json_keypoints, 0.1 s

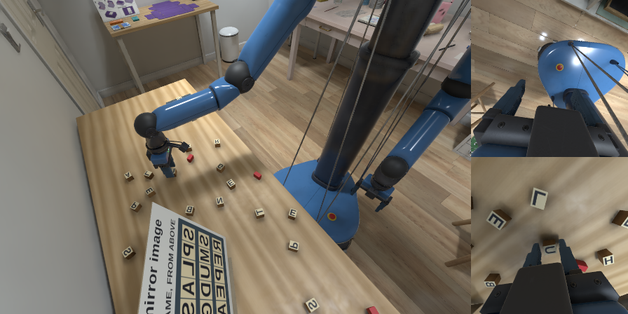R 626 -388 812, 0 0 -100, -67 -74 1, 38. L 134 211 625, 0 0 -100, -8 -100 0, 94. Base. Camera 777 141 1448, -43 -47 -77, -68 73 -6
{"right": {"points": [626.5, -387.1, 932.3, 645.4, -366.1, 812.1, 606.8, -409.1, 812.4]}, "left": {"points": [134.0, 210.9, 744.8, 129.0, 154.2, 624.8, 138.4, 267.8, 624.9]}, "base": [0.0, 0.0, 0.000]}

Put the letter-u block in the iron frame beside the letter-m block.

{"right": {"points": [626.3, -387.1, 927.0, 645.4, -366.2, 806.9, 606.9, -409.2, 807.1]}, "left": {"points": [133.9, 211.0, 744.8, 128.9, 154.3, 624.8, 138.3, 267.9, 624.9]}, "base": [0.0, -0.1, 0.000]}
